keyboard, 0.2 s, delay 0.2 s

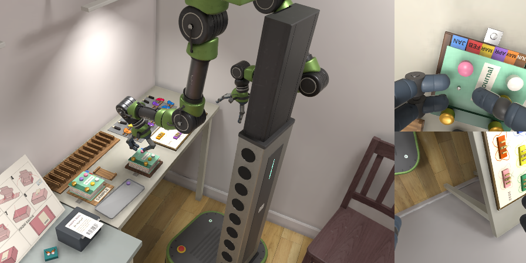R 242 990 1548, -32 91 25, -71 -41 57, 126, tips 0 -75 146, 12 74 147, -12 74 147. L -178 1108 1334, -6 100 3, 96 6 -26, 21, tips 0 20 129, 12 -18 131, -12 -18 131. Base. Camera 1179, 5 59 81, 100 -8 0

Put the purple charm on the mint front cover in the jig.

L> a8 f2 s17 q8
